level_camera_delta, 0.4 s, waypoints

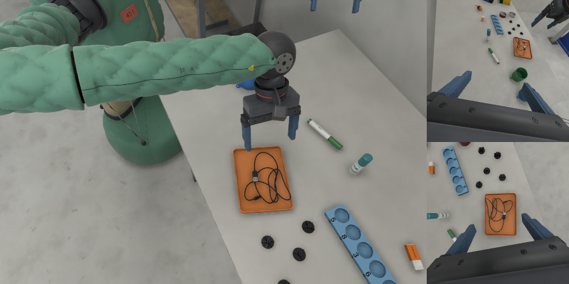R 132 585 331, 11 93 -35, -96 0 -28, 100. L 342 522 726, -4 68 -73, -100 -4 2, 110. Camera 793, 0 87 49, 100 0 0

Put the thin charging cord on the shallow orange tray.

done
